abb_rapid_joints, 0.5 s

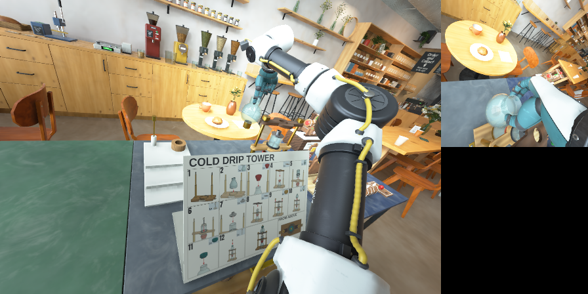R joints 14 123 65 91 -81 56, 395 -740 1098, 0 0 -100, 21 -98 0, 38, tips 15 18 124, 24 71 125, 6 71 125, -11 43 56, -22 41 51. Torso joints 138. Base. Head -57 23. Camera 179 -85 1239, 37 -77 -51, -81 -54 23
MoveAbsJ [13.8,123.3,65.0,90.6,-80.5,55.8], vmax, fine, tool0;
g_MoveTo 37.9;
Set_thumb [14.6,18.0,124.3];
Set_index [24.2,71.3,125.4];
Set_middle [5.6,70.6,124.9];
Set_ring [-10.5,42.8,56.1];
Set_little [-21.8,41.5,50.9];
Set_torso [137.9];
Set_base [0.0,0.0,0.0];
Set_head [-57.3,22.8];

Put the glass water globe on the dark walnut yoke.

MoveAbsJ [13.5,131.9,44.9,105.9,-83.6,26.7], vmax, fine, tool0;
g_MoveTo 23.4;
Set_thumb [17.1,43.9,118.2];
Set_index [22.6,59.0,122.3];
Set_middle [5.4,58.7,120.9];
Set_ring [-9.9,42.4,55.8];
Set_little [-21.3,41.5,50.9];
Set_base [-0.1,0.0,0.0];
Set_head [-57.2,22.8];
